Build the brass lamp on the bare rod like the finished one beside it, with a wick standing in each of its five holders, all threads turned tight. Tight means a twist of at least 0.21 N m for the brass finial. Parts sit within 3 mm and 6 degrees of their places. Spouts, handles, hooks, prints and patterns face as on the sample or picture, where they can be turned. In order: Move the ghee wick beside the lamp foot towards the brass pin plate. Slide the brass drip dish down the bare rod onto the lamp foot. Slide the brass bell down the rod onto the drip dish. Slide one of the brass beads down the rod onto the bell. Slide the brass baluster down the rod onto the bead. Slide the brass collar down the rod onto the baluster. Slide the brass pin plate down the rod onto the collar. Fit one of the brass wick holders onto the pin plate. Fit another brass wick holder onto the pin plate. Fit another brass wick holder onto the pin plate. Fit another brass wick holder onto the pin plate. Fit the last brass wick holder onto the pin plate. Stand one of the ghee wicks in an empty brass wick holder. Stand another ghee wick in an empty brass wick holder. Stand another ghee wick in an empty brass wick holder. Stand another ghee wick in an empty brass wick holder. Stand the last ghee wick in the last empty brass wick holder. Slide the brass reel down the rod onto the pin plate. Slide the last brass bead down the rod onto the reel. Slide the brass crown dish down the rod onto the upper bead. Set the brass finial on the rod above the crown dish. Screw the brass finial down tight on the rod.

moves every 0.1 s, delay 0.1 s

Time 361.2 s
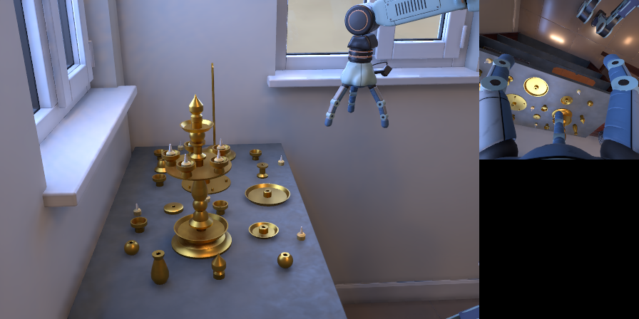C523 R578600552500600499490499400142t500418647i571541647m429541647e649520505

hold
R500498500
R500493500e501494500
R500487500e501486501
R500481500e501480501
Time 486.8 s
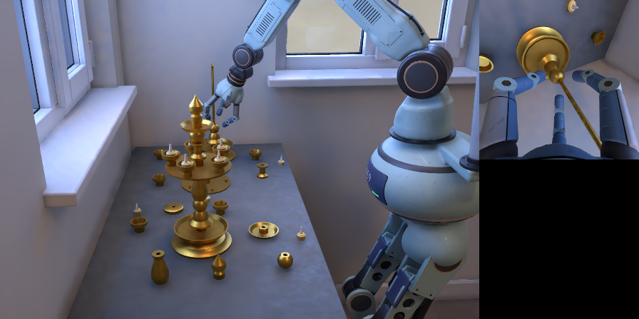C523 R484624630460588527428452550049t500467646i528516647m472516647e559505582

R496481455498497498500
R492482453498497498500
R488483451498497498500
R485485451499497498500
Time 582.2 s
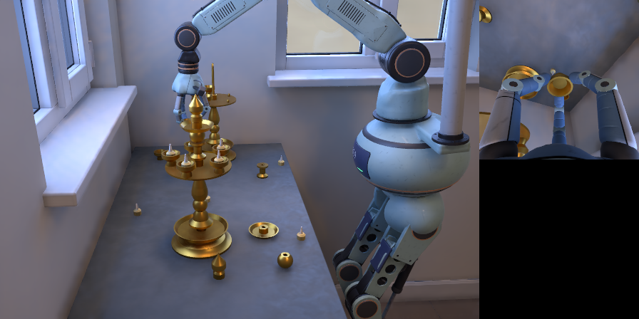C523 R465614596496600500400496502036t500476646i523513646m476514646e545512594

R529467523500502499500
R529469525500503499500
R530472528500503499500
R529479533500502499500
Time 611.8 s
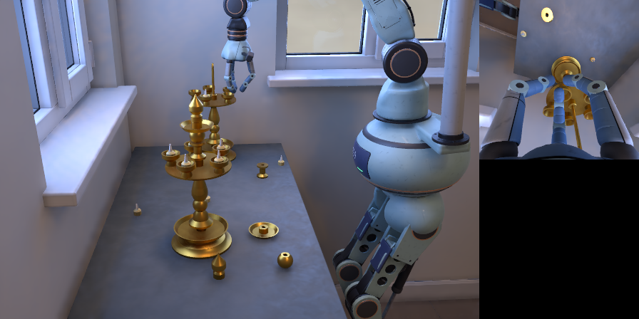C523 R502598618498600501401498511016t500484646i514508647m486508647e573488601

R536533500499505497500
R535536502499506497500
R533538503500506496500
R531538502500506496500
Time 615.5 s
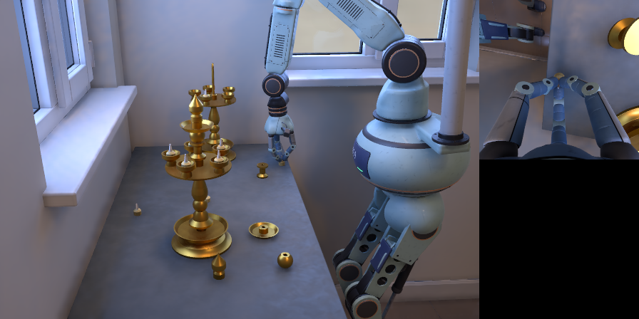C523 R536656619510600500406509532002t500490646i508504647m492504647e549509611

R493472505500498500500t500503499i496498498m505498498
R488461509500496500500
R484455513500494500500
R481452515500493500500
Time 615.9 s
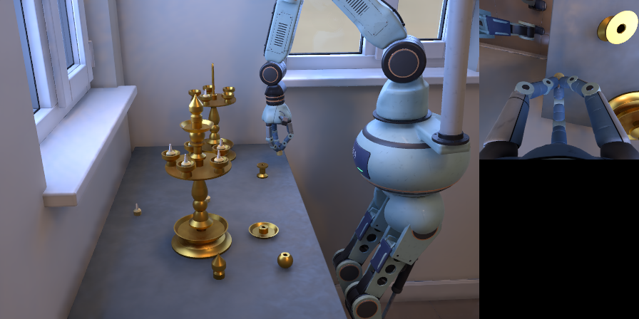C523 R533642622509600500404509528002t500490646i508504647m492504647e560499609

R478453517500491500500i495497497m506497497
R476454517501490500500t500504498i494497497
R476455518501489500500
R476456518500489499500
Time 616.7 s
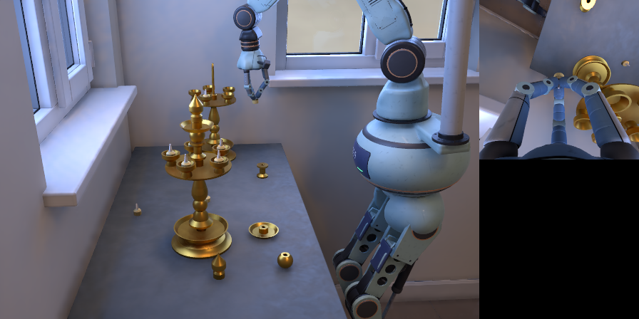C523 R513605636509600503400509498001t500491646i508504647m492504647e571490608

R466462521501489500500
R464467520500489500500
R460474519500489500500
R455483518500490500500
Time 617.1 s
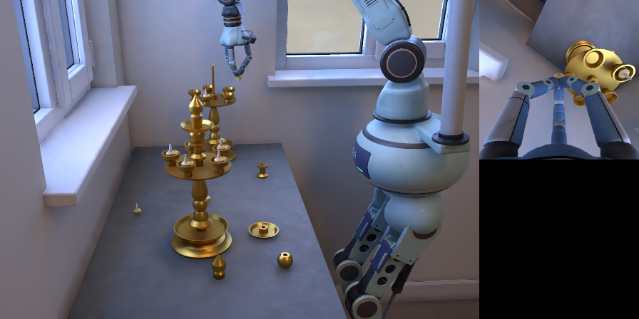C523 R498588645508600505402509481001t500491646i508504647m492504647e567493611

R455498513501492500500
R460516508501493500500
R471527504500495500500
R484530503
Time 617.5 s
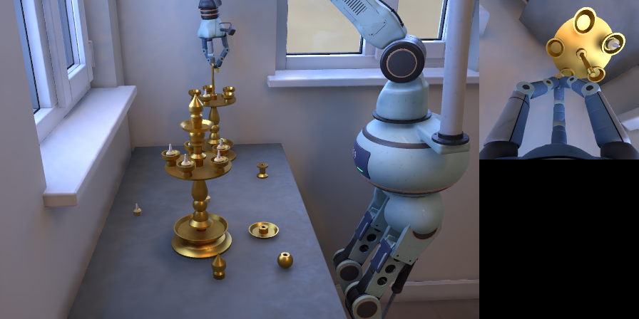C523 R480586651508599506406510469001t500491646i508504647m492504647e554506616

R494523503i496497498m505497497
R498513502t500503499i496498498
Rm504497497
R500501500
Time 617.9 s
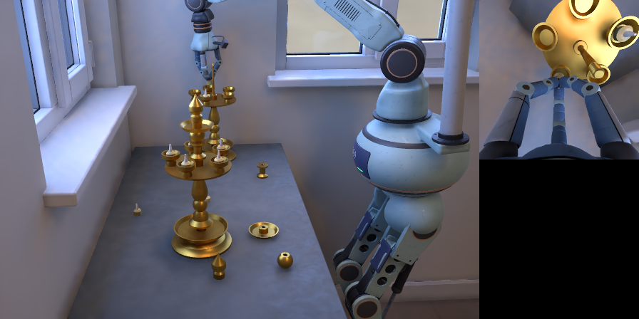C523 R476595652508600506406509467002t500491646i508504647m492504647e549512618

hold
hold
hold
R500501500500499501500
R500502500499499502500
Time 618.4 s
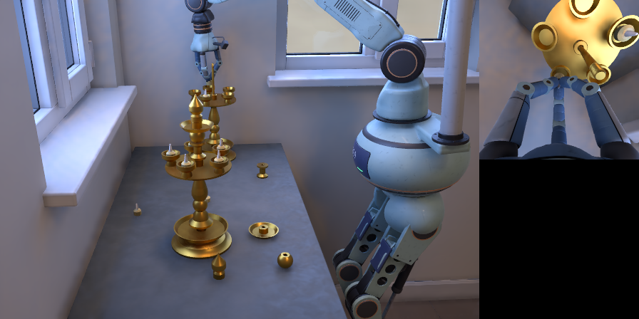C523 R476595652508600506406509467002t500491647i508504647m492504647e549512618

R500502500498500503500
R500502500498500503500
R500503500498500503500
R501503500498500502500
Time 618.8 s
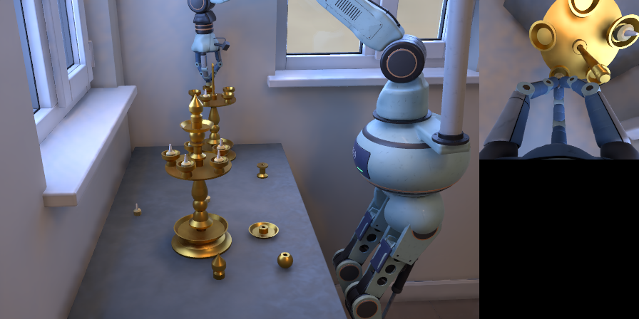C523 R475596652503600504406504466002t500491647i508504647m492504647e551510618

R501505500498500502500
R500506500
R500507501
R500507500
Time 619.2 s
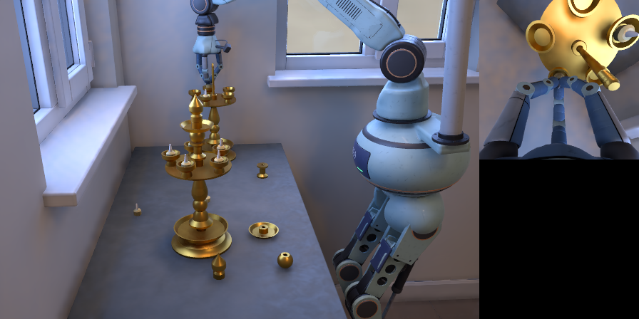C523 R475598652501600501406501466002t500491647i508504647m492504647e551510619

R500505500
hold
hold
Rt500502499i498499499m502499499
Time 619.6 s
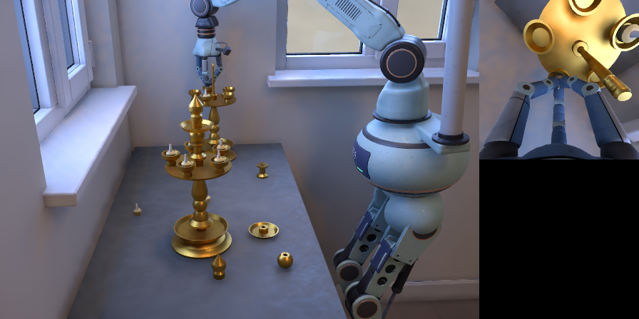C523 R475600652501600501406501466002t500491647i508504647m492504647e551511619

Rt500499500i500499500m501500500
Rt500498500i502501500m498501500
R500500500t500496500i504502500m496502500
Rt500494500i506504500m495503500
Rt500496500
Ri502502500
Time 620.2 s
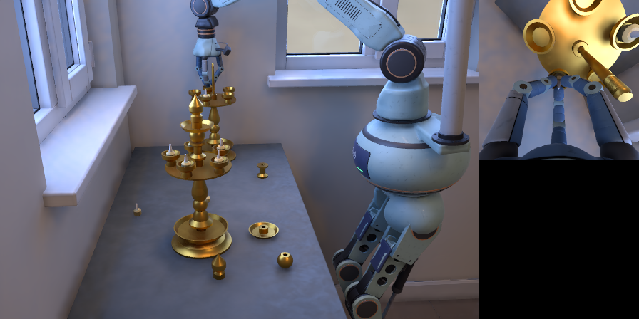C523 R476600652501600501406501466012t500485647i512507647m488506647e551511619

hold
hold
R500498500
hold
hold
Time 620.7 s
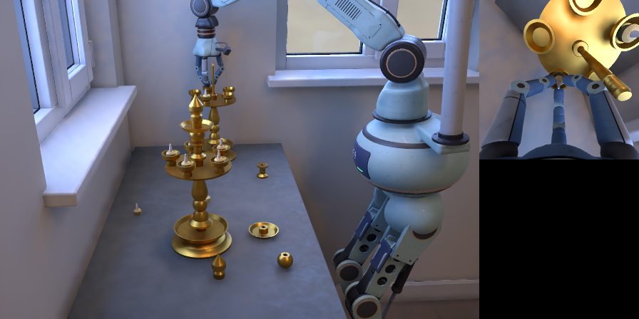C523 R475600652501600501406501466015t500484647i513508647m486507647e551511619

hold
R499492497
R496484493t500499500i501500500m499501500
R491477487500499500500
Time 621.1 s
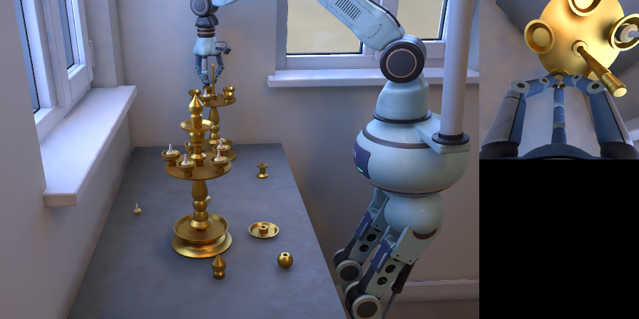C523 R475598652501600501406501466015t500484647i513508647m486507647e551510618

R484475481
R477478472500499500500
R474485465500498500500
R478497458500498500500
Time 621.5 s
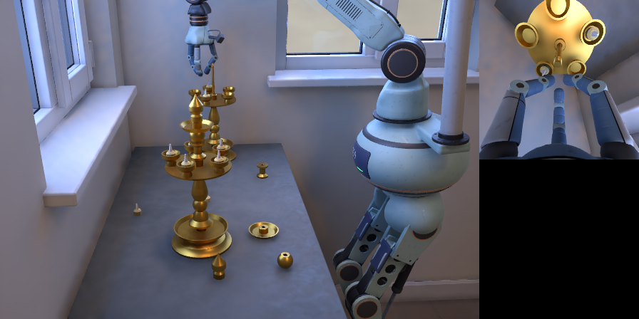C523 R469588644501600502406501465017t500484647i514508647m485508647e549511615

R485507453499498500500
R493515451499498501500
R500520452499497501500
R506522454
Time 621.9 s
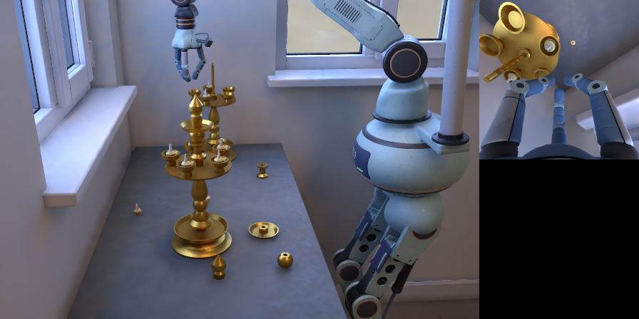C523 R462591622501600501408501461017t500484647i514508647m485508647e545512604

R508524455500498500500
R509525457500497500500
R511527456499497500500
R512527458499497500500
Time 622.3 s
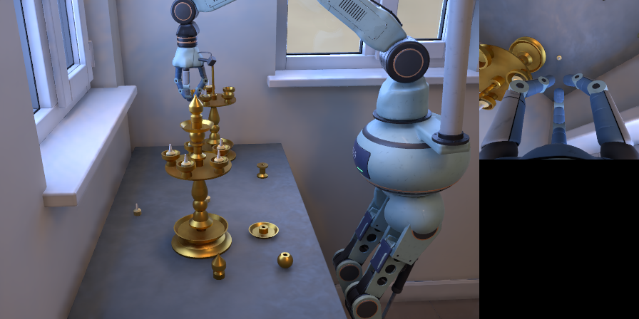C523 R466602602501600501409501458017t500483647i514508647m485508647e547510595

R512528458499497500500
R512529458
R512529459500498500500
R511529460500497501500
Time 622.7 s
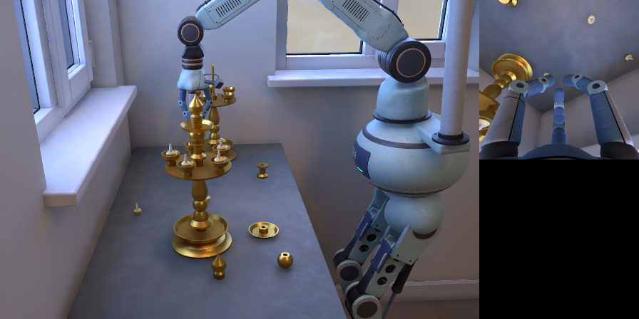C523 R471615583501600501411501455017t500483647i514508647m485508647e546511587

R511530461499497501500
R511532462499498500500
R511534463499498500500
R510534466
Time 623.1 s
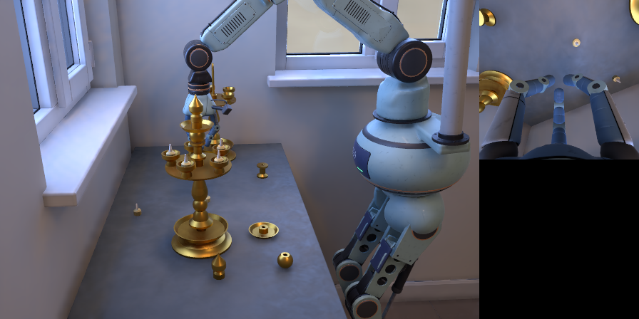C523 R476628566500600501413500451017t500483647i514508647m485508647e544515578

R509536470499499500500
R506533478
R503526488500499500500
R502516495
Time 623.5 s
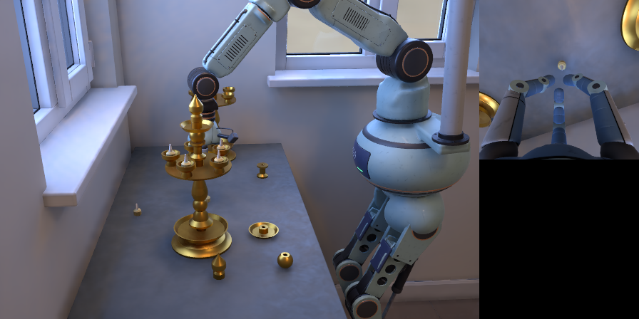C523 R479642555500600500413500450017t500483647i514508647m485508647e541521573

R501506499
R500502500
hold
hold
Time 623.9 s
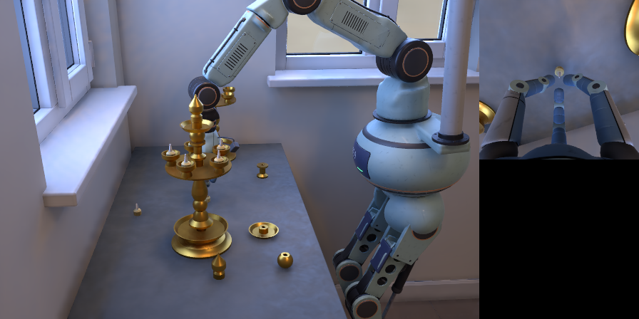C523 R479646554500600500414500450017t500483647i514508647m485508647e539524572

hold
R500506501
R499513501
R499518500
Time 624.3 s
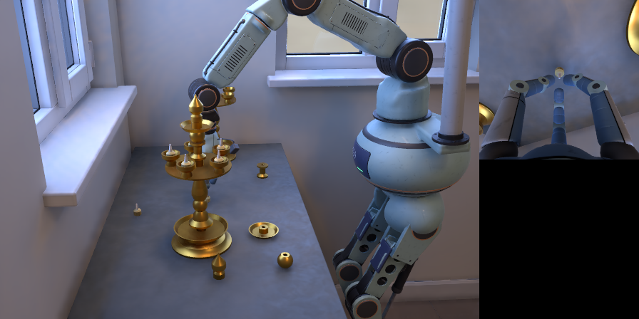C523 R479648554500600500414500450017t500483647i514508647m485508647e539525572

R499518500
R499515500
R500511500
hold
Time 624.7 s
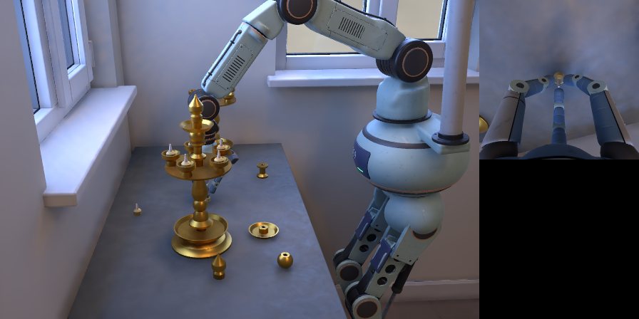C523 R479656554500600500414500450017t500483647i514508647m485508647e536530571

R500501500
hold
Rt500505500i495497500m505497500
hold
Rt500505500i495497500m505497500
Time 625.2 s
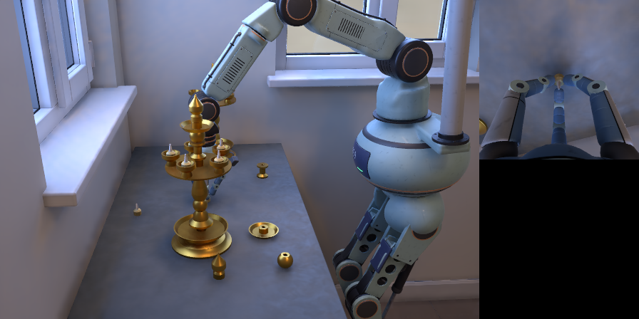C523 R479656554500600500414500450012t500486647i512507647m487507647e536531571

Rt500505500i495497499m506497499
Rt500505500i495497499m506497499
Rt500505500i495497500m503498500
Rt500503498i496498497m504497497
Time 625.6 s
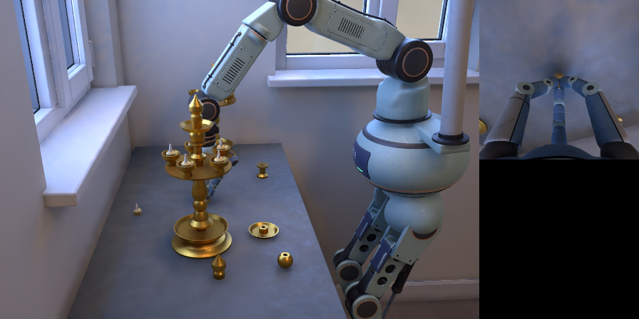C523 R479656554500600500414500450002t500491647i508505647m492505648e536531571

Rt500504496i494496495m507496495
hold
Rt500504498i494497497m506497497
hold
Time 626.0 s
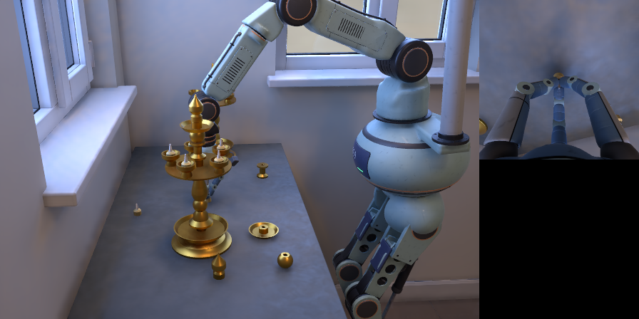C523 R479656554500600500414500450002t500491646i508504646m492504647e536531571

hold
R500490503499502500500
R499479507499504500500
R497468515500507500500
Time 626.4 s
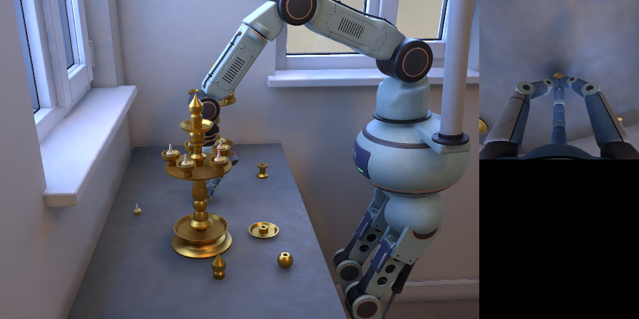C523 R479653555500600499413500451002t500491646i508504647m492504647e537527573

R495461523500510500500
R495459529500513500500
R494460533500515500500
R494460535501515499500
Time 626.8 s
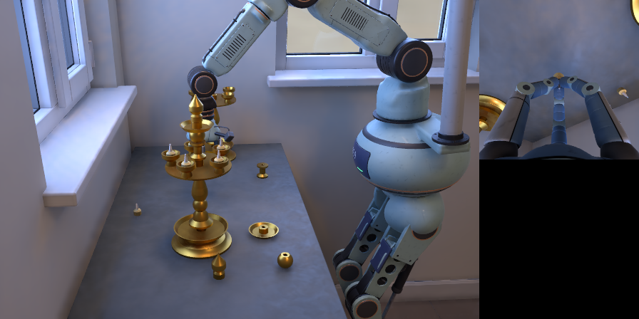C523 R477639564500600499407499464002t500491646i508504647m492504647e541519578

R494461536501516499500
R494462538500518500500
R494464538500518500500
R494465538500518500500
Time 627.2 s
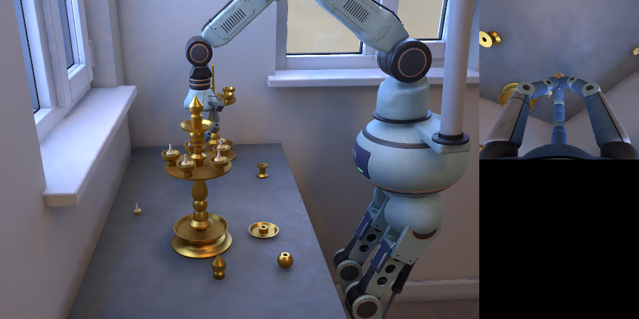C523 R475621580500600499401500488002t500491646i508504647m492504647e546510587

R494465539500518500500
R493465541501518500500
R494468541501517499500
R494468543500518499500
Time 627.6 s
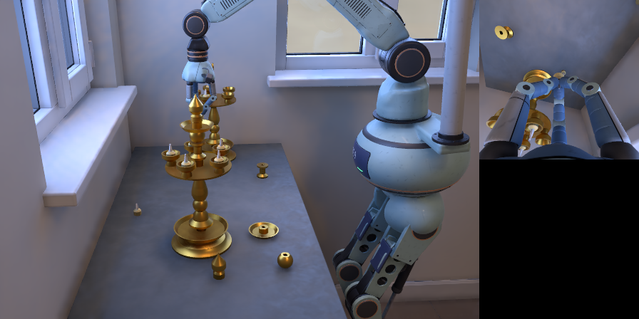C523 R472606597500600499401500515002t500491646i508504647m492504647e550506594

R494470544500518500500
R493474545501516500500
R492479548501515500500
R491490549500514500500
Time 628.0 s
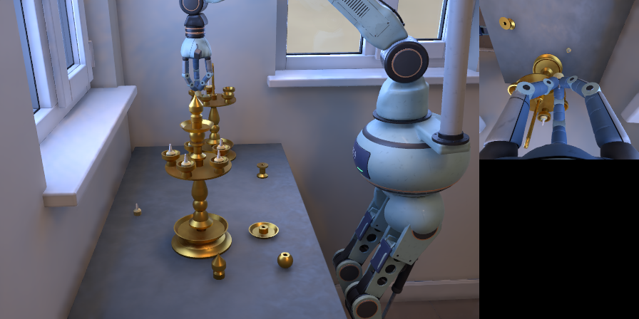C523 R469592619500600499410500543002t500491646i508504647m492504647e551506605

R491501547500513500500
R492512536501510500500
R495518522501506500500
R497514510500503500500
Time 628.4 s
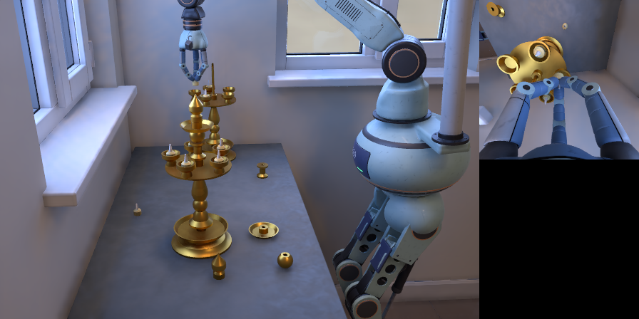C523 R465593636500600499418501558002t500491646i508504647m492504647e546514613

R499506503
hold
hold
hold
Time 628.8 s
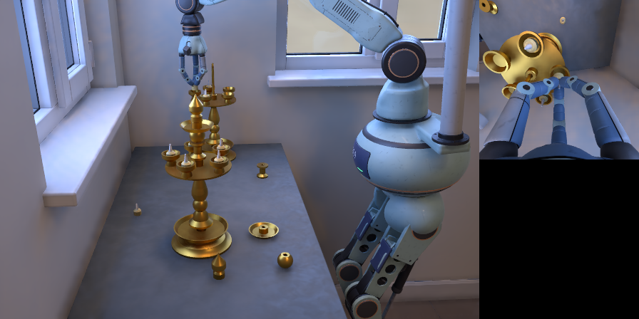C523 R465596638500600499419501559002t500491646i508504647m492504647e546515613

R500501499502500501500
R500502499503500502500
R500502499503500503500
R500503500503500502500
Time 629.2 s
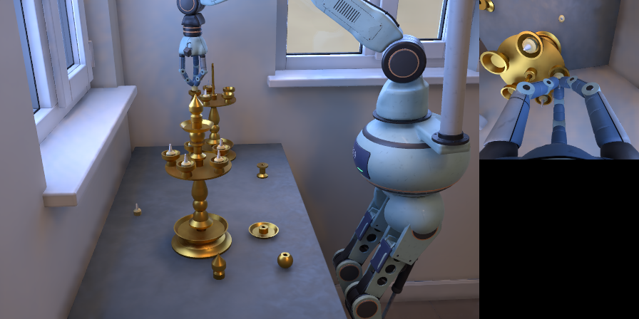C523 R465597638498600503419497559002t500491646i508504647m492504647e547513612

R500505500502500501500
R500507500501500501500
R500508500
R500507500
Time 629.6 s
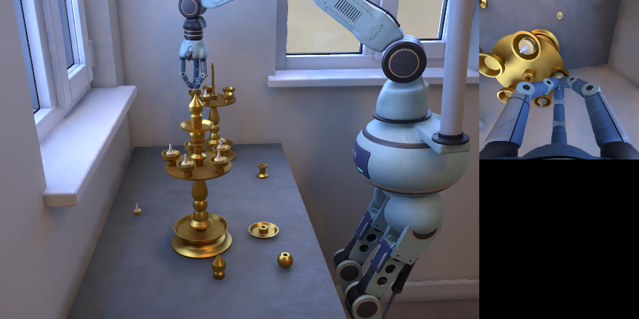C523 R465599638496600505419494559002t500491646i508504647m492504647e547512612

R500505500
hold
hold
hold
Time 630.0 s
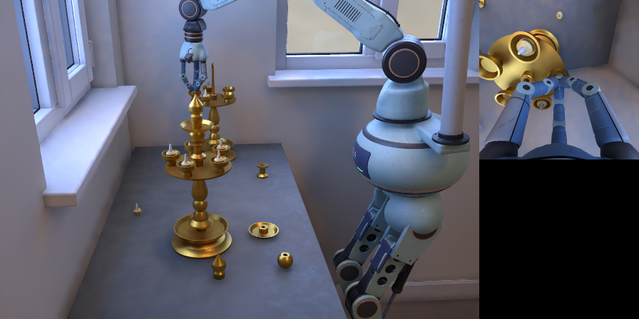C523 R465600638496600505419494559002t500491646i508504647m492504647e547513612

Rt500502499i497498498m503498498
R500501500t500499500i499500500m501500500
Rt500498500i502501500m498501500
Rt500496500i504502500m496502500
Rt500494500i506503500m494503500
Rt500494500
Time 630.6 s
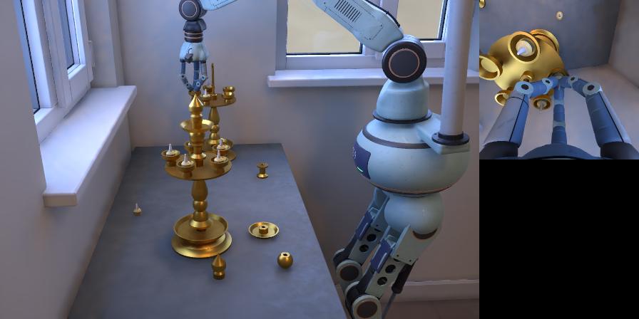C523 R465600638496600505419494559006t500489646i509505647m490505647e547513612

Rt500498500i502502500m498502500
hold
R500499500
R500498500
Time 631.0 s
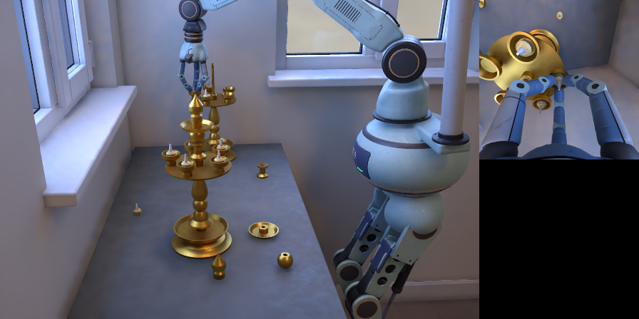C523 R465600638496600505419494559015t500484646i513508647m487508647e547513612

R500498500
hold
hold
R501491498500499500500
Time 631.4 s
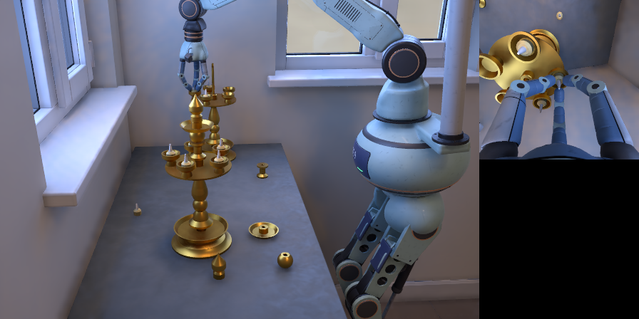C523 R465600638496600505419494559015t500484646i513508647m487508647e547513612

R501483494500498501500
R500477486499497501500
R498477476499496501500t500499500i501500500m499500500
R493485465499495502500
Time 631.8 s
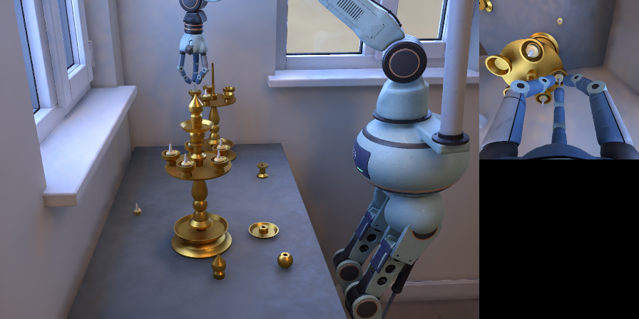C523 R464591632494600504417493555015t500484646i513508647m486508647e550508608

R490497456499494502500
R488507452499493503500
R486513453499492503500
R486517455499492503500
